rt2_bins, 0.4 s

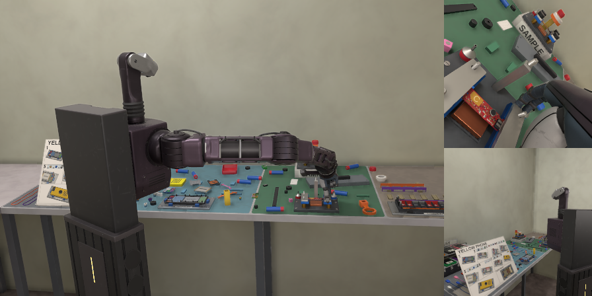R 602 -376 49, 8 -12 -99, 88 47 1, 68, tips 13 0 105, 20 80 105, 5 82 105, -9 36 47, -18 35 43. Base. Camera -807 -1115 669, 72 64 -26, 65 -76 -5

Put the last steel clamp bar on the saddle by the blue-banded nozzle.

0 128 128 128 128 128 128 0 128 114 127 129 138 127 128 136 128 128 128 129 128 128 129 128 128 128
